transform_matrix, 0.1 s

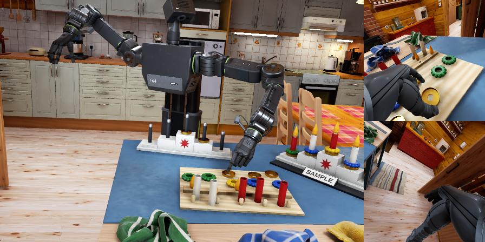R 494 -282 336, 0 0 -100, 100 0 0, 81, tips 13 -10 103, 18 89 104, 3 90 105, -11 90 102, -24 88 86. L 494 469 46, 5 -40 -92, -99 -12 0, 38, tips 13 -5 104, 12 -74 105, 5 -37 62, -9 -34 56, -18 -33 50. Base. Camera 1519 724 480, -88 -39 -26, -42 91 7
right matrix: 0.000 1.000 -0.002 0.494 1.000 0.000 -0.001 -0.282 -0.001 -0.002 -1.000 0.336; gripper: 0.081; thumb: 0.013 -0.010 0.103; index: 0.018 0.089 0.104; middle: 0.003 0.090 0.105; ring: -0.011 0.090 0.102; little: -0.024 0.088 0.086
left matrix: 0.115 -0.992 0.047 0.494 -0.909 -0.124 -0.398 0.469 0.400 0.003 -0.916 0.046; gripper: 0.038; thumb: 0.013 -0.005 0.104; index: 0.012 -0.074 0.105; middle: 0.005 -0.037 0.062; ring: -0.009 -0.034 0.056; little: -0.018 -0.033 0.050
base: 0.000 0.000 0.000

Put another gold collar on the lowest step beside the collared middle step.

right matrix: 0.000 1.000 -0.001 0.494 1.000 0.000 0.000 -0.282 0.000 -0.001 -1.000 0.336
left matrix: 0.113 -0.992 0.051 0.496 -0.907 -0.124 -0.403 0.469 0.407 -0.001 -0.914 0.044; thumb: 0.013 -0.004 0.104; index: 0.012 -0.073 0.105
